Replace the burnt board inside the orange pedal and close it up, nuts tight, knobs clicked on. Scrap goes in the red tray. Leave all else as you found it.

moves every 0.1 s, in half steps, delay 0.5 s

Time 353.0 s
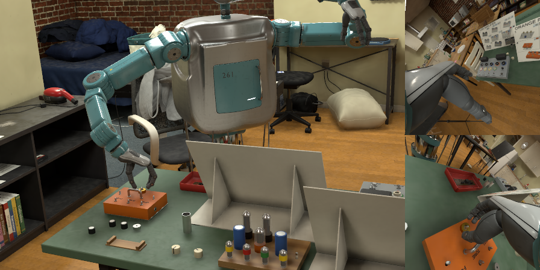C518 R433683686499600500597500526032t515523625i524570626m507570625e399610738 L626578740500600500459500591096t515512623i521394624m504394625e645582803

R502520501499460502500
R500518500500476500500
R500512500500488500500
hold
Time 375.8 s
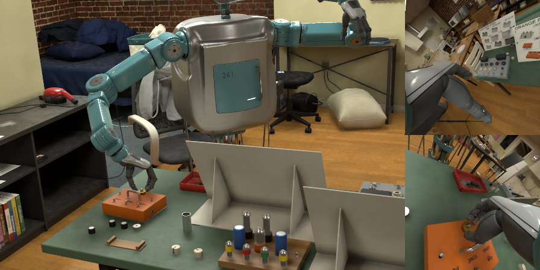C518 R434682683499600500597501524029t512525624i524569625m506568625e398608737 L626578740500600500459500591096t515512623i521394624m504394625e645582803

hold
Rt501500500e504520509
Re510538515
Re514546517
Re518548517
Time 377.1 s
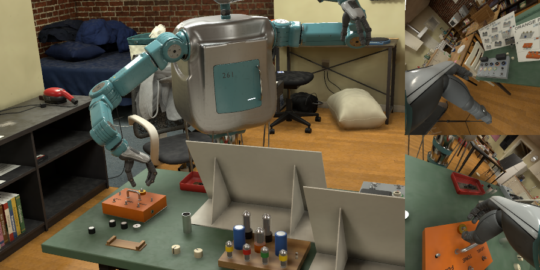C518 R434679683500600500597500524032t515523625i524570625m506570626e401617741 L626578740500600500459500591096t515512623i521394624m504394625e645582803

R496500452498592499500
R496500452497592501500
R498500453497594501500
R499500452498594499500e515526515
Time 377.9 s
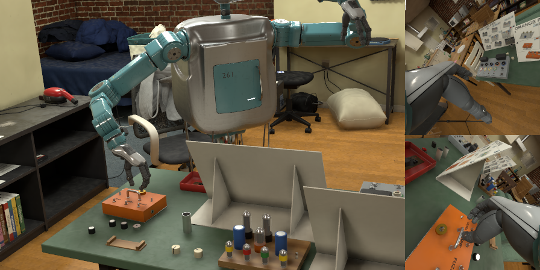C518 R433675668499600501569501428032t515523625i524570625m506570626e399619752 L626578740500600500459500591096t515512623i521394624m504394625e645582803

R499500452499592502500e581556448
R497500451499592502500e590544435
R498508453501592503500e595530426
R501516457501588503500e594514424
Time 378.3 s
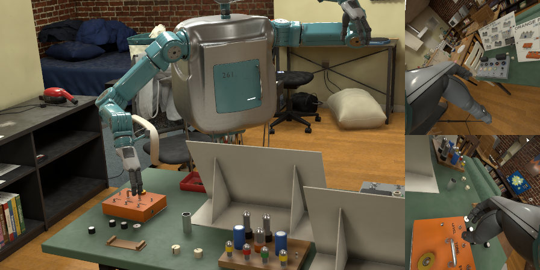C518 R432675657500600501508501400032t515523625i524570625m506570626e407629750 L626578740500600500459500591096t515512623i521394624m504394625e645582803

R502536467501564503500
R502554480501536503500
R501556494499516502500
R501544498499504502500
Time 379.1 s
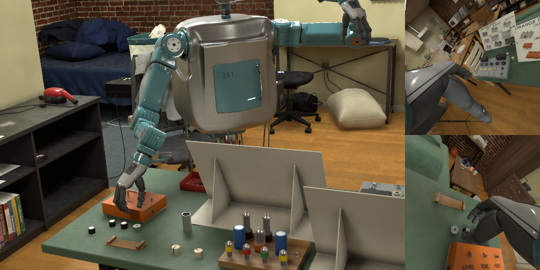C518 R431685642500600500419500441033t515523625i524570625m506570626e437640729 L626578740500600500459500591096t515512623i521394624m504394625e645582803

hold
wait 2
R507516495
R512530491
R512532491
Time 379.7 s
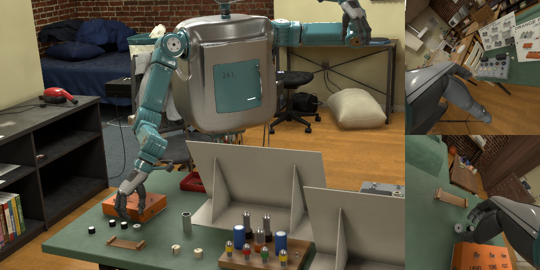C518 R431688643500600500419500441033t515523625i524570625m506570626e438640730 L626578740500600500459500591096t515512623i521394624m504394625e645582803

R507530495
R503526499
R500522500
R500514500
hold
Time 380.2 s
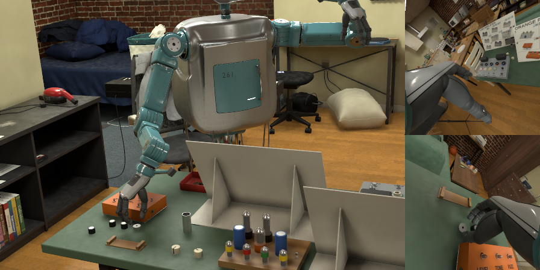C518 R433693641500600501419500441033t515523625i524570625m506570626e440640728 L626578740500600500459500591096t515512623i521394624m504394625e645582803

hold
hold
Rt500506500i500496501m500494500
Ri500490501
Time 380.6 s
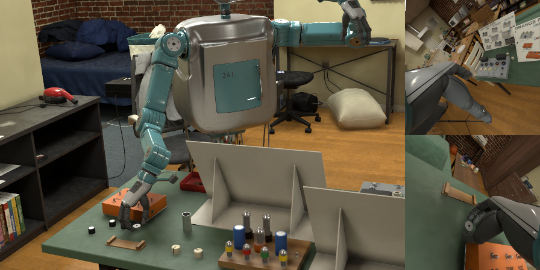C518 R433697641499600500419500441033t515523625i524570625m506570626e442640728 L626578740500600500459500591096t515512623i521394624m504394625e645582803

Ri500493500m500494500
Rt500505500i499494500m500494500
Rt500501499i499497499m500499499
Rt500506498i499495498m500498498
Rt501512496i499492497m500496497
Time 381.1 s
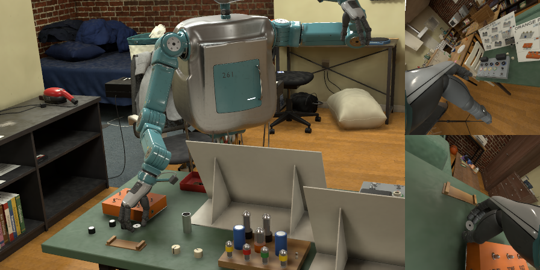C518 R433698641500600500419500441025t515527625i524567626m506566626e442640728 L626578740500600500459500591096t515512623i521394624m504394625e645582803

Rt502516496i499492498m500494498
R500498500t502515496i499492498
R500492500
R500482500i498490497
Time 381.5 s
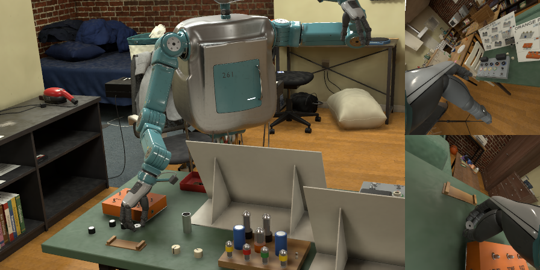C518 R433698641500600500419500441019t515528624i524562626m506563625e442640728 L626578740500600500459500591096t515512623i521394624m504394625e645582803

R500472500
R500468500
R500470500
R500480500
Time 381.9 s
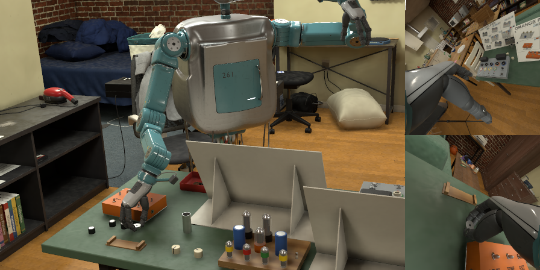C518 R433697641500600500420500441017t515531624i524562626m506562625e441640728 L626578740500600500459500591096t515512623i521394624m504394625e645582803

R500492500
hold
hold
hold
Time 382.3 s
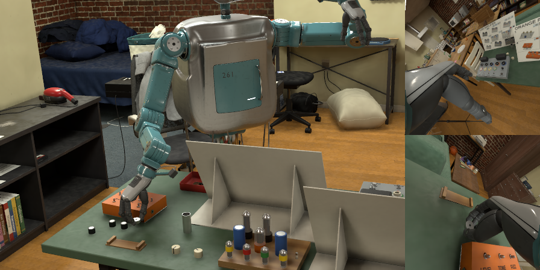C518 R434691641500600500420500441017t515530624i524562626m506562625e440640728 L626578740500600500459500591096t515512623i521394624m504394625e645582803

hold
R501474498
R501444498
R500424500
R500414500
R500408500e483480481
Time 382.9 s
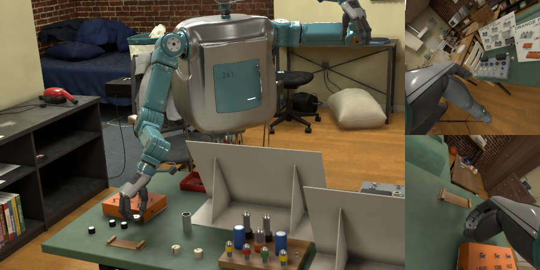C518 R434690641499600500420500441017t515530624i524562626m506562625e440640728 L626578740500600500459500591096t515512623i521394624m504394625e645582803

R500408500
R500408500
R501408498
R501408498
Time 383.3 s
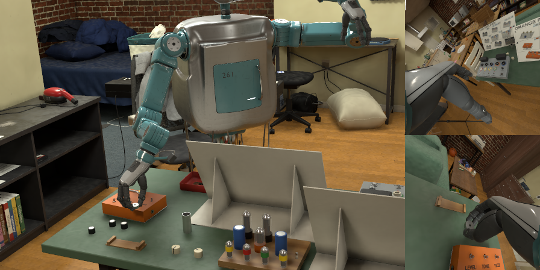C518 R434675641500600500420500441017t515530624i524562626m506562625e438638727 L626578740500600500459500591096t515512623i521394624m504394625e645582803

R502410501500496500500
R503418506500474500500
R505432512502448501500
R508462518502424501500
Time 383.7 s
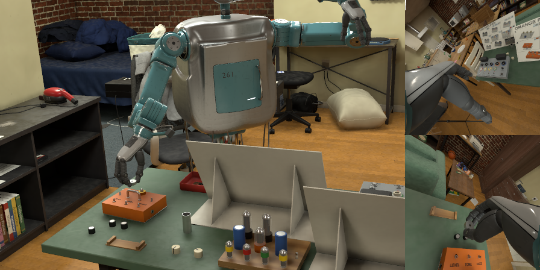C518 R434655641499600500420500441017t515530624i524562626m506562625e436633721 L626578740500600500459500591096t515512623i521394624m504394625e645582803

R511486522501406498500
R512498525501398498500
R512500525501398498500
R512502525501398498500
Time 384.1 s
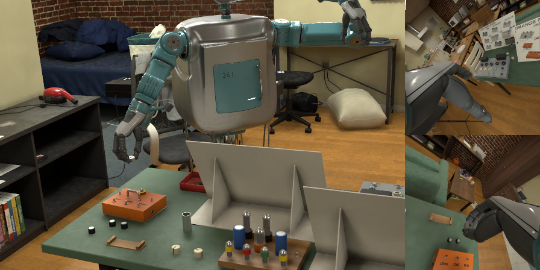C518 R435637642499600500433499426017t515530624i524562626m506562625e432628719 L626578740500600500459500591096t515512623i521394624m504394625e645582803

R510502524501398498500
R510502524501398498500
R510502524501400498500
R513502523501400498500t503514496m499494497
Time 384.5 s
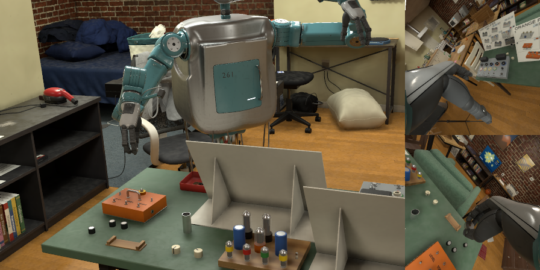C518 R437635647499600500498500400017t515530624i524562626m506562625e420628727 L626578740500600500459500591096t515512623i521394624m504394625e645582803

R513502523503398499500
R513500523503398499500e486438463
R513500523501398498500e480422462
R510500524501398498500e493422458
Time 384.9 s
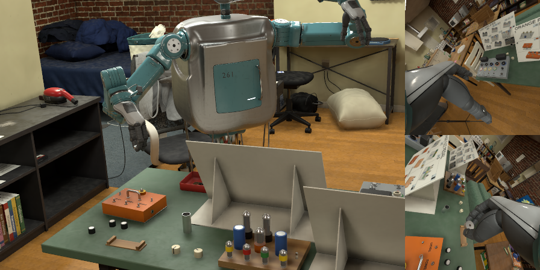C518 R439635652499600500567501426017t515530624i524562626m506562625e414623728 L626578740500600500459500591096t515512623i521394624m504394625e645582803

R509502525503400499500e512434452
R510500524500400500500e526448453
R510504524500400500500e530456457
R511516522500408500500t501514496m501496499e526456462
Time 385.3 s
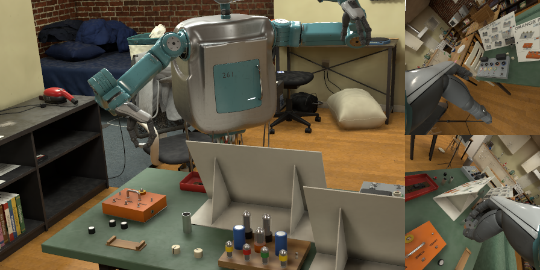C518 R443636657499600500600501493016t516530624i524562626m505561624e411610721 L626578740500600500459500591096t515512623i521394624m504394625e645582803

R510530519502418501500e521460475
R506548515502444501500e514476483
R501566507500472500500e510504494
R498574504e508520498
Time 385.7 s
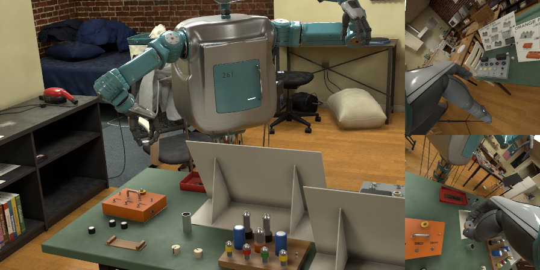C518 R445636663500600500578500563016t516530624i524562626m505561624e415598711 L626578740500600500459500591096t515512623i521394624m504394625e645582803

R499576502
R500574500
R500574500
R500574500
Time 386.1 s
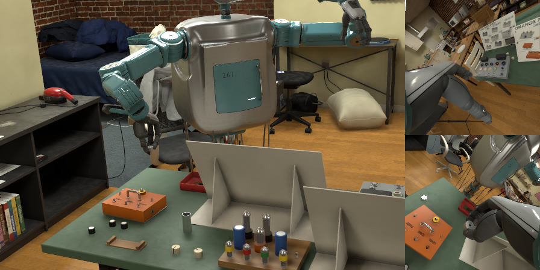C518 R446643665499600500546500589017t515530624i524562626m507562625e418593708 L626578740500600500459500591096t515512623i521394624m504394625e645582803

R500572500
R500564500
R500552500
R500532500
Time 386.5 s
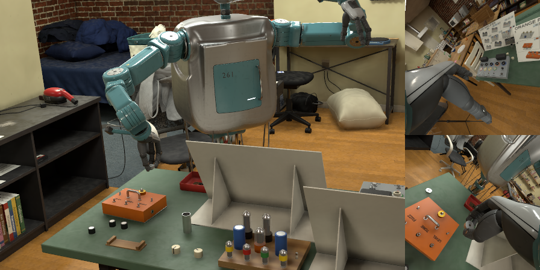C518 R446659666500600500544500590017t515530624i524562626m507562625e420598707 L626578740500600500459500591096t515512623i521394624m504394625e645582803

Ri499491497m499494497
hold
hold
R500500500
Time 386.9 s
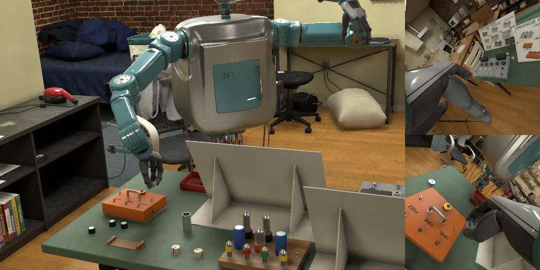C518 R446675666500600500544500590017t515530624i524562626m507562625e426606706 L626578740500600500459500591096t515512623i521394624m504394625e645582803

hold
hold
hold
Rm500496498
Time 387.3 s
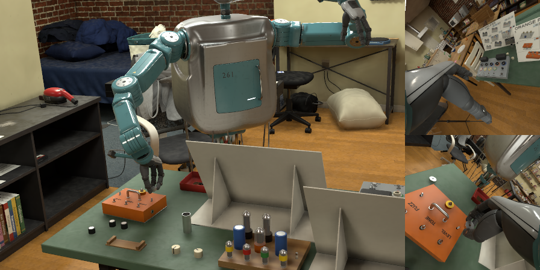C518 R446677666500600500544500590016t515530624i525562626m506561624e427606706 L626578740500600500459500591096t515512623i521394624m504394625e645582803

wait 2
R494512503
R487524507
R489526508
R493522505
R497518501
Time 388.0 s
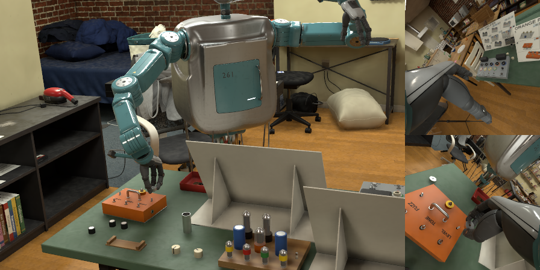C518 R446677666500600500544500590016t515530624i525562626m506561624e427606706 L626578740500600500459500591096t515512623i521394624m504394625e645582803

R500516500
R500516500
R500514500
R500510500
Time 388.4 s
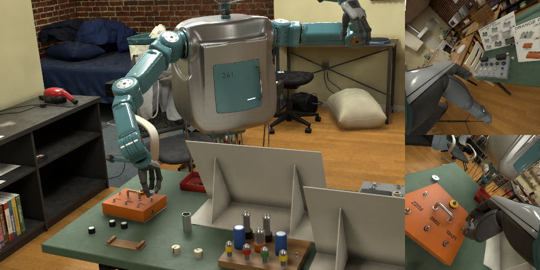C518 R444682667500600500544500590016t515530624i525562626m506561624e427608707 L626578740500600500459500591096t515512623i521394624m504394625e645582803

hold
hold
hold
R497500501500544500500t502513497m500495499
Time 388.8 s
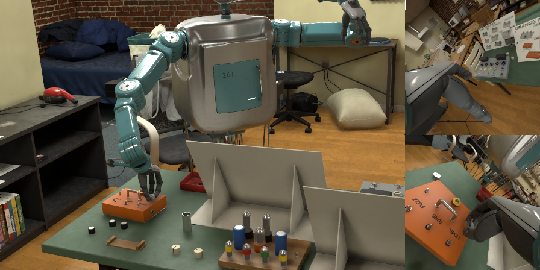C518 R444685667500600500544500590016t515530624i525562626m506561624e430610706 L626578740500600500459500591096t515512623i521394624m504394625e645582803

R497500501500588500500t502512497m500496499e433492536
R497500501500606500500t503511497i498492498
R497500501500610500500
R497500501498610499500i498493498
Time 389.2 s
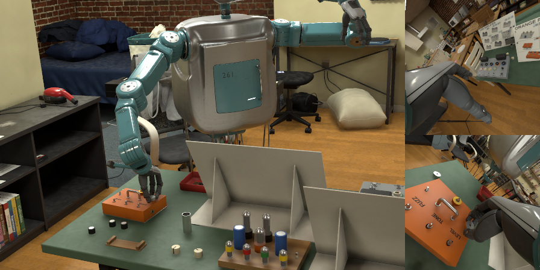C518 R444686667500600500544500590017t515530624i525562626m506562624e430610706 L626578740500600500459500591096t515512623i521394624m504394625e645582803

R497500501498610499500
R497500501498610499500t503510497
R497500501498604499500
R498500504499576497500e472446519
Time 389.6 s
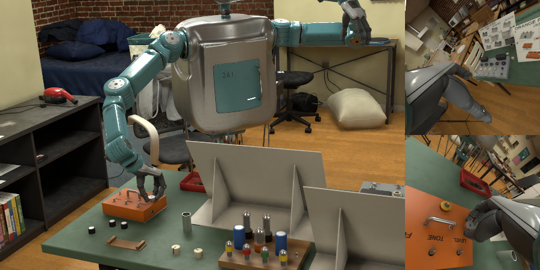C518 R444686667499600500592501539017t514530624i524562626m506562625e414608716 L626578740500600500459500591096t515512623i521394624m504394625e645582803

R498500504499548497500
R497500501500534500500
R497500501500530500500
R498500504500530500500
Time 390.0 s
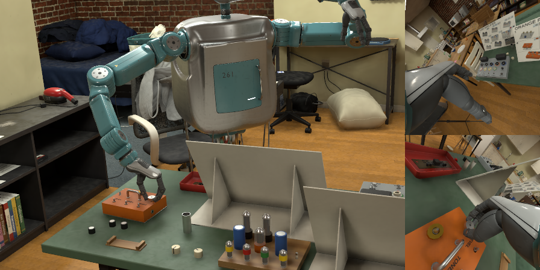C518 R443686667498600500596502471017t515531624i524562626m506562625e402600726 L626578740500600500459500591096t515512623i521394624m504394625e645582803

R498500504500530500500
R499500502500530500500
R498500504500530500500
R500500504500530500500
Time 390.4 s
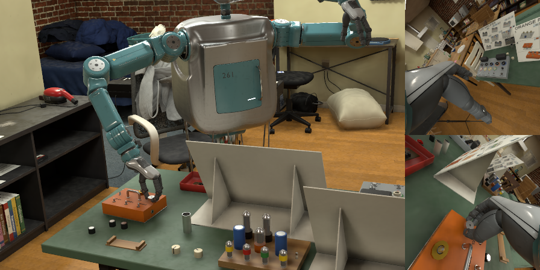C518 R443686667499600500577501437017t515531624i524563626m506562625e398592729 L626578740500600500459500591096t515512623i521394624m504394625e645582803

R501500503500532500500
R499500502500532500500
R499500502500532500500
R499500502500532500500e498512508
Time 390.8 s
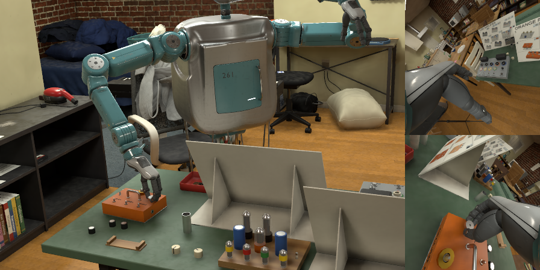C518 R443686667499600500562501421017t515531624i524563626m506562625e397590730 L626578740500600500459500591096t515512623i521394624m504394625e645582803

R501500503500532500500
R501500503499554502500
R502500501499584502500t503508498i498491497e510546503
R502500501500604500500
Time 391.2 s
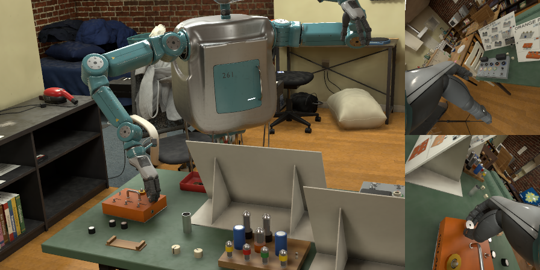C518 R443686667500600500542500409017t515531624i524563626m506563625e396591730 L626578740500600500459500591096t515512623i521394624m504394625e645582803

R502500501500608500500
R501498503499576502500
R501498503499534502500
hold
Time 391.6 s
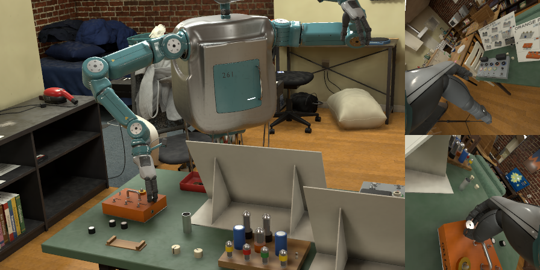C518 R444686667499600500502500400017t515530624i524562626m506562625e397596732 L626578740500600500459500591096t515512623i521394624m504394625e645582803

hold
Rt501508498i499492498m500497499
R502496501500496500500t500504499i500496499m500499499
R502490501500492500500t500499500i500501500m500501500
